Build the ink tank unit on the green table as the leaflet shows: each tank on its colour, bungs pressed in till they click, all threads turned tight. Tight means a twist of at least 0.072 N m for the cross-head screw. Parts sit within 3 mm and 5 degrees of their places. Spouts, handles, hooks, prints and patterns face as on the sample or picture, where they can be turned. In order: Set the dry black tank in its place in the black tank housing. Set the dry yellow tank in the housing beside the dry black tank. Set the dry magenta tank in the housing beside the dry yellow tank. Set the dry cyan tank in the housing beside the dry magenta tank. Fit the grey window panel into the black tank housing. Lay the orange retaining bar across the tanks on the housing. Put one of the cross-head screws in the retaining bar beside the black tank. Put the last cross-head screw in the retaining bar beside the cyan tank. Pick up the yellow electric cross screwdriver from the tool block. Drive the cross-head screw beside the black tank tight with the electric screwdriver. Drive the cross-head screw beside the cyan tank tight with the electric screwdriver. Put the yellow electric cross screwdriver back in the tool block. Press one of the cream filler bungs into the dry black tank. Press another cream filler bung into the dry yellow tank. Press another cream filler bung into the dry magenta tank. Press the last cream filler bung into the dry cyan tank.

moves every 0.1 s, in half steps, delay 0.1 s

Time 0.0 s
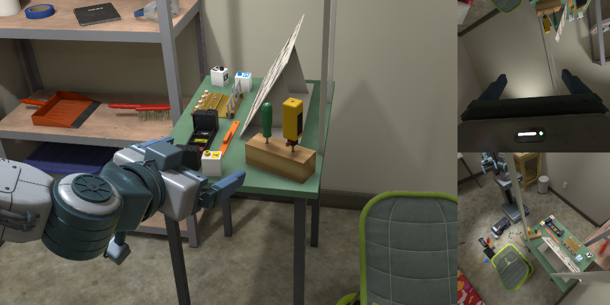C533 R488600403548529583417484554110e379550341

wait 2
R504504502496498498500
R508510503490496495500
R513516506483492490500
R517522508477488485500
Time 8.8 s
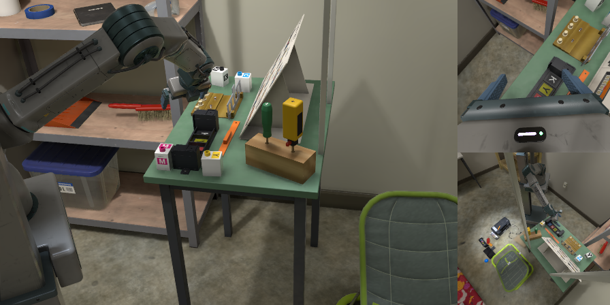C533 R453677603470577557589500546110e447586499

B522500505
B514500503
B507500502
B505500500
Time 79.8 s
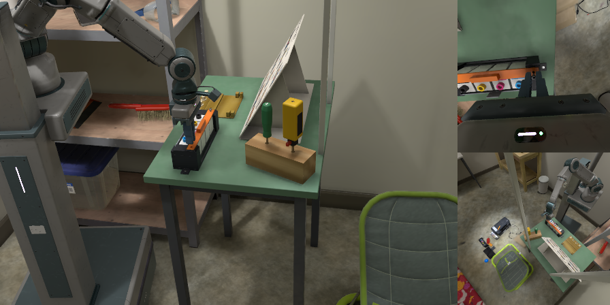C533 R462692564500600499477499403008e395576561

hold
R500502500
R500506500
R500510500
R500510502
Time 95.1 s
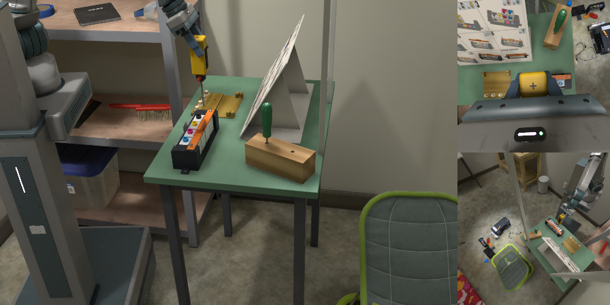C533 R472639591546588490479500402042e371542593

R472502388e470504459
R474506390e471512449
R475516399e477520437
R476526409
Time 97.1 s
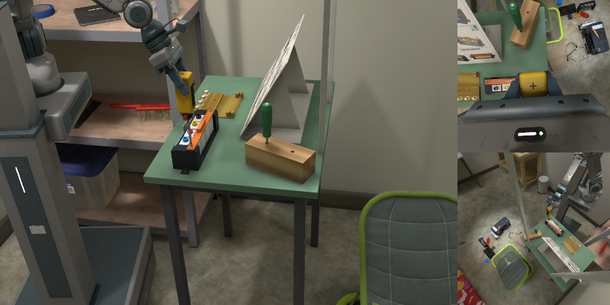C533 R465651563546588490479500402042e367548575

hold
R498510500
hold
hold
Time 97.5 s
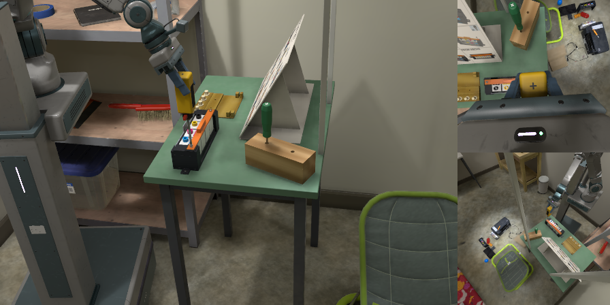C533 R465651563546588490479500402042e367548575

R500510498
hold
R500512498
hold
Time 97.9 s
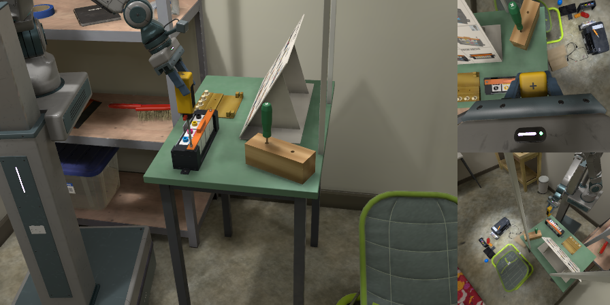C533 R465651563546588490479500402042e367548575

hold
hold
hold
hold
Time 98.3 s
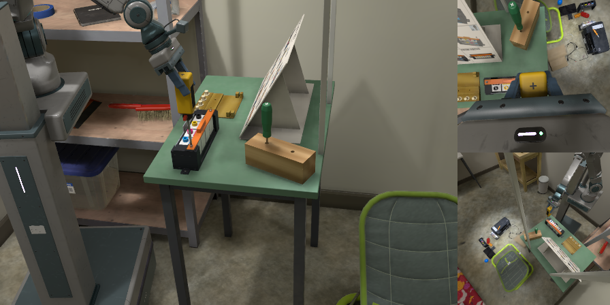C533 R465651563546588490479500402042e367548575

R498512500
hold
hold
hold
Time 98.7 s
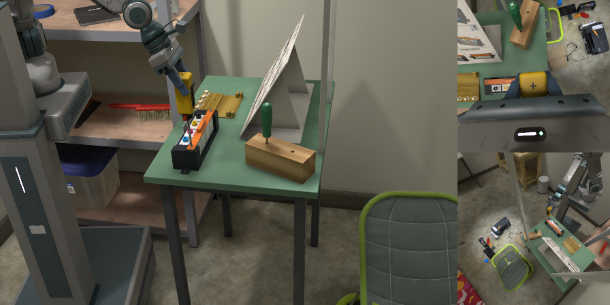C533 R465652563546588490479500402042e367548575

hold
hold
R500512500
hold
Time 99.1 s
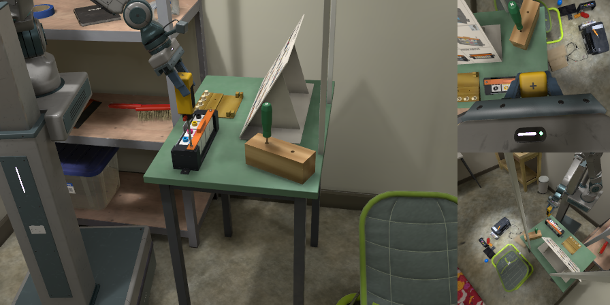C533 R465652563546588490479500402042e367548575

hold
hold
hold
hold
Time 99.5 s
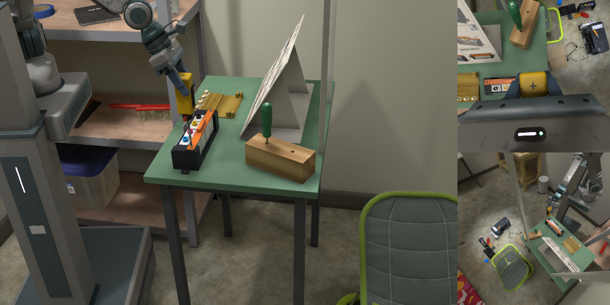C533 R465652563546588490479500402042e367548575

hold
hold
hold
hold
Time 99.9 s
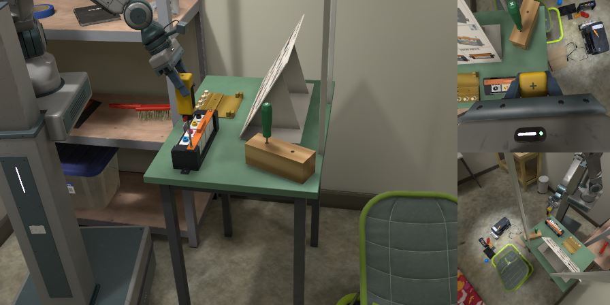C533 R465652563546588490479500402042e367548575

hold
hold
hold
hold
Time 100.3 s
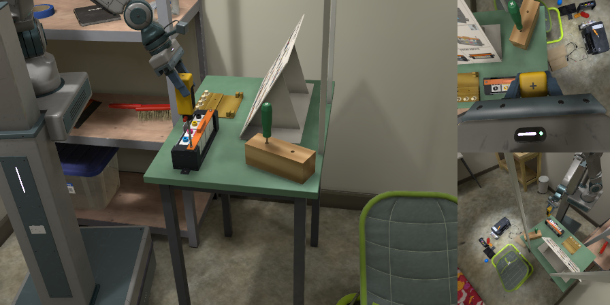C533 R465652563546588490479500402042e367548575

hold
hold
hold
R498510498
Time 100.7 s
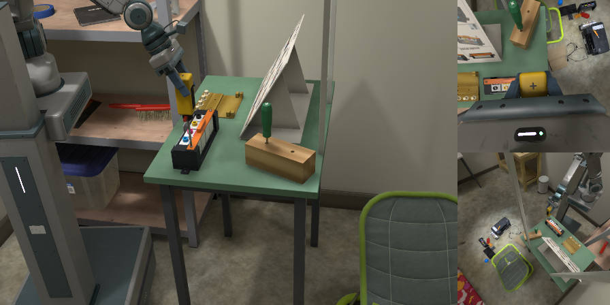C533 R465652563546588490480500402042e367548575

hold
hold
hold
hold
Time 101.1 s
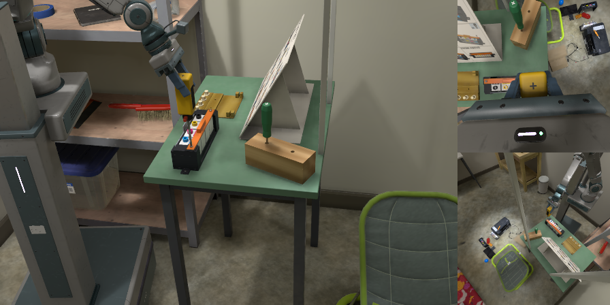C533 R465652563546588491481500402042e367549574

R498502500500502500500
R498498500500500500500
R498496500
hold
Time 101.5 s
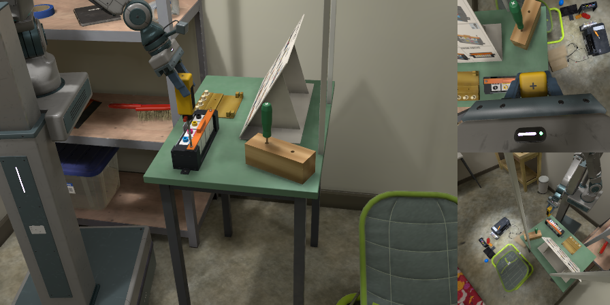C533 R465652563546588491481500402042e367549574

hold
R504482498
R513468493
R542462481500506502500
R576468470500512500500
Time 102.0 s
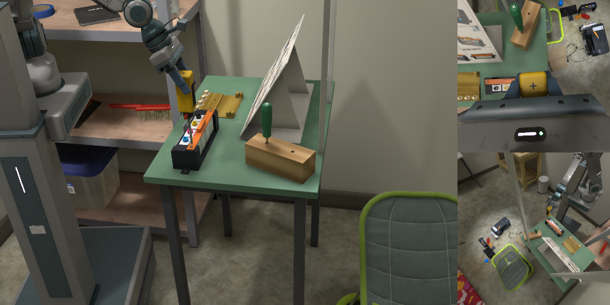C533 R468647561545589490479500402042e367549573

R603476463500516500500e572536488
R609480464500518500500e583544493
R610484468500522500500
R612488468500524500500
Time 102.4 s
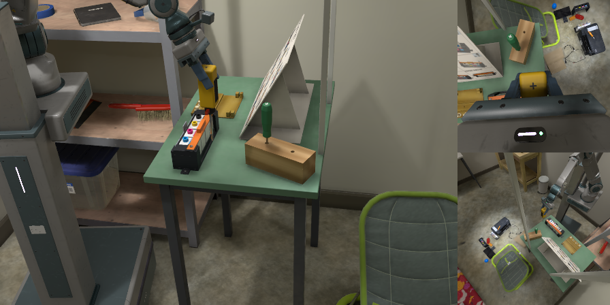C533 R490644554543589485467500406042e383558571

R616494472500524500500
R618498473500524498500
R617502477498524498500
R615506480498522498500
